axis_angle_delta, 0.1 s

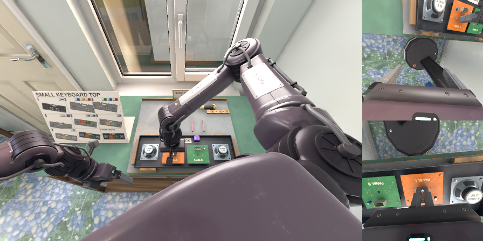R 359 -132 66, 0 0 -100, 49 87 0, 8. L 329 123 175, -26 -25 -93, -46 -82 35, 110. Base. Head -30 55. Camera 118 -36 732, 49 -29 -82, -50 -87 0

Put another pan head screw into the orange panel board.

right position: 0.0 0.0 -0.4; rotation: -0.71 -0.36 0.60 0.1; gripper: 0.0
left position: 0.0 0.0 0.0
base: 0.0 0.0 0.0
